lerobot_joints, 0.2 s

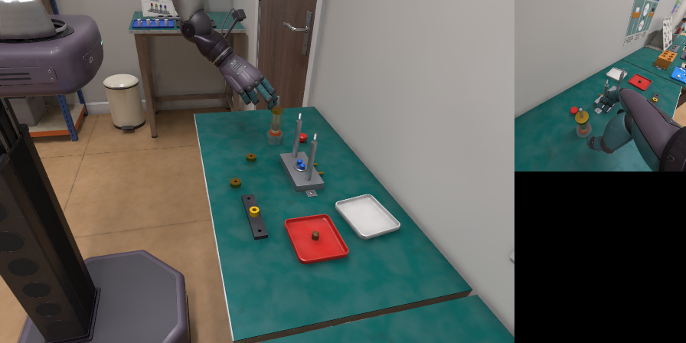R joints -40 53 -16 119 64 -32 42, 520 94 140, 47 22 -85, 43 -90 0, 58, tips 15 10 124, 24 83 125, 6 83 125, -10 40 66, -21 39 59. Torso joints 820. Base. Camera 306 -677 485, 21 78 -59, 97 -23 5
{"j1.pos": -40.1, "j2.pos": 52.9, "j3.pos": -15.9, "j4.pos": 118.9, "j5.pos": 64.0, "j6.pos": -31.7, "j7.pos": 42.1, "grip.pos": 60, "thumb_x.pos": 15.0, "thumb_y.pos": 10.5, "thumb_z.pos": 124.2, "index_x.pos": 23.8, "index_y.pos": 83.3, "index_z.pos": 125.1, "middle_x.pos": 5.9, "middle_y.pos": 83.2, "middle_z.pos": 125.2, "ring_x.pos": -9.9, "ring_y.pos": 40.2, "ring_z.pos": 65.8, "little_x.pos": -21.5, "little_y.pos": 39.0, "little_z.pos": 59.2, "t1.pos": 820.2, "forward.pos": 0.0, "left.pos": 0.0, "turn_left.pos": 0.0}

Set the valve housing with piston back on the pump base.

{"j1.pos": -42.6, "j2.pos": 58.7, "j3.pos": -13.5, "j4.pos": 115.5, "j5.pos": 73.9, "j6.pos": -37.0, "j7.pos": 46.5, "grip.pos": 60, "thumb_x.pos": 15.1, "thumb_y.pos": 10.3, "thumb_z.pos": 124.5, "index_x.pos": 23.8, "index_y.pos": 83.6, "index_z.pos": 125.3, "middle_x.pos": 5.9, "middle_y.pos": 83.4, "middle_z.pos": 125.3, "ring_x.pos": -9.9, "ring_y.pos": 40.2, "ring_z.pos": 65.8, "little_x.pos": -21.4, "little_y.pos": 39.2, "little_z.pos": 59.4, "t1.pos": 820.2, "forward.pos": 0.0, "left.pos": 0.1, "turn_left.pos": 0.0}
